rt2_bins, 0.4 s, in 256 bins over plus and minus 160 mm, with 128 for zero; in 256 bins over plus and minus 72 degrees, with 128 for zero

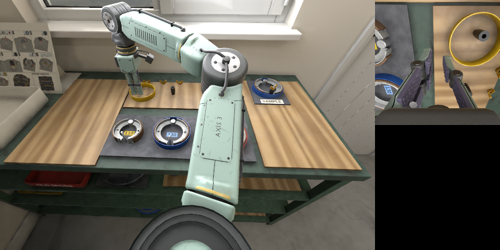R 775 226 103, 0 0 -100, 100 0 0, 18. Base. Camera 235 3 493, 67 3 -74, 4 -100 0

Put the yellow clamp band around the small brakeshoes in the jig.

0 145 138 106 128 129 128 217 128 128 128
